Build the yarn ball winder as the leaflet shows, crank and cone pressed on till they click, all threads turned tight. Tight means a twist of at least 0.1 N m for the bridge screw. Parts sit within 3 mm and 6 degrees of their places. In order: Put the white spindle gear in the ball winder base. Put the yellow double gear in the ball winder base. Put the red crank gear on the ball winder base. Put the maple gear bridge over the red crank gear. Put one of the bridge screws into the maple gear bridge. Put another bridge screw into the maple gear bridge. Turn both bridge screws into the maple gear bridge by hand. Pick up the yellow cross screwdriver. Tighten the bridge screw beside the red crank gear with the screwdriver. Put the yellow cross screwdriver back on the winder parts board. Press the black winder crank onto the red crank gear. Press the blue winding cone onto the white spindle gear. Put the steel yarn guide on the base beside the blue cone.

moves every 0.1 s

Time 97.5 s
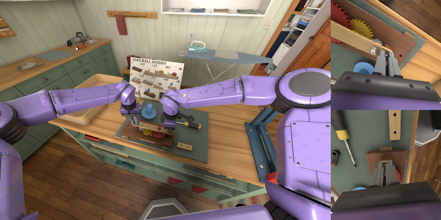C545 R509624333501600502482502402009e580538303 L459624347501600500400501497010e405548286 E494546

hold
hold
R500501501501500500510 L500501501500500500510
R500501501501500500508 L500501501500500500508
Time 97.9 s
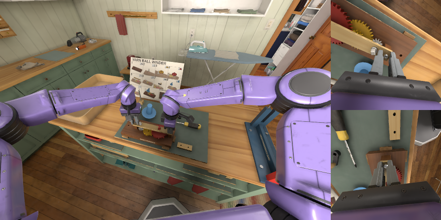C545 R509624333500600502481502402019e580538303 L459624347501600500400501498020e405548286 E494546

L500501500
hold
L500501500500499499500
R500501501500492500500 L500501500500491499500
R500501501500481500500 L500501500500480499500
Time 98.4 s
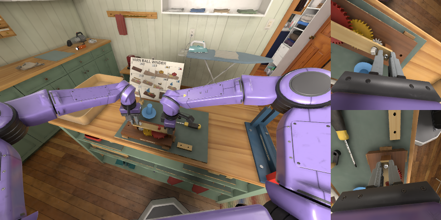C545 R508624333500600502482502402017e580538303 L459624347501600500400501496018e405548286 E494546

R500501500500464500500 L500501500500462500500
R501501500500448500500 L500501500499445500500
R501501500500436500500 L501501500499433500500
R501501501500430500500e502501500 L501501500500427500500
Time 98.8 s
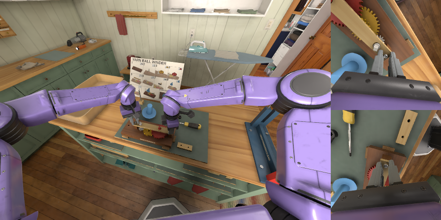C545 R509624333499600502526503403017e581538303 L459624347501600500412501453018e405548286 E494546

R500501501500428499500 L501501501500424500500
R500501501500427500500 L500501500500424500500
R500501500500426500500 L500501501500423500500
R501501500500426500500 L501501501500423500500
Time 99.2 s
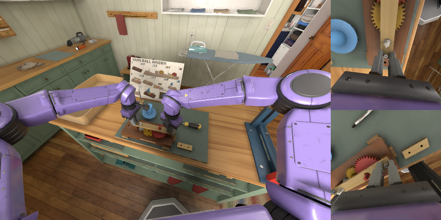C545 R508624333498600501584502446017e582539303 L459624347500600501470501405018e405549286 E494546

R501501500500426500500 L501501501501423500500
R501501501500426500500 L501501500501423500500
R500501501500426500500 L501501500501423500500
R500501501500426500500 L500501501500423500500
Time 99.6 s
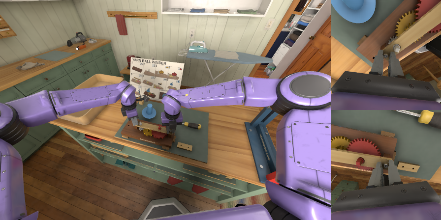C545 R509624333498600500598502519017e583540304 L459624347500600501547501412018e404549286 E494546

R500501501499426500500 L500501501500423500500
R500501500499427500500 L500501501500424500500
R500501500499427500500 L500501501501424500500
R500501500499427500500 L500501501500424500500
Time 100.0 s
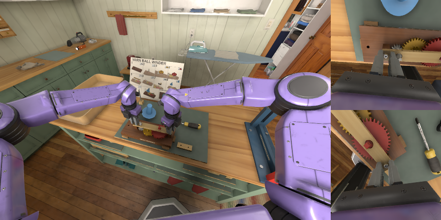C545 R509624332499600498559502581017e582541304 L459624347499600500596501470018e404549286 E494546

R500501500499426500500 L500501501500423500500
R500501501499426500500 L500501501500423500500
R499501501499426500500 L500501500500423500500e501499500
R499501501499426501500 L499501500500423500500
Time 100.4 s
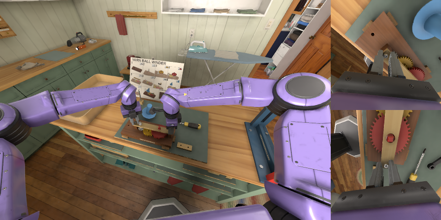C545 R509624333501600498487503599017e581541304 L459624347499600500588501547017e404550286 E494546

R499501500499426500500 L499501500500423500500
R500501500499426500500 L499501500500423500500
R500501500499426500500 L499501501500423500500
R500501500499426500500 L500501500500423500500
